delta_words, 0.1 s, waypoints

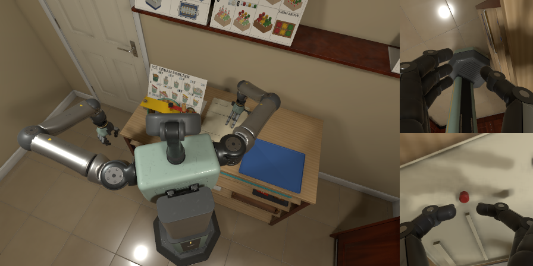R 300 1288 941, -1 100 -4, -56 -4 -82, 25, tips 0 -22 129, 23 102 129, 0 20 131, -23 102 129. L -497 1157 676, 0 100 0, 74 0 67, 38, tips 0 29 145, 23 -27 146, 0 -27 146, -23 -27 146. Base. Camera 1327, 2 85 53, 100 -3 0

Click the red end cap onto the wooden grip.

R right 2 down 1 tipaway 0 open 1t500499499i500500500m500500501r500500500 L left 1 up 1 near 1 tipaway 0 open 1t500500500i500500500m500500500r500500500 B500500500
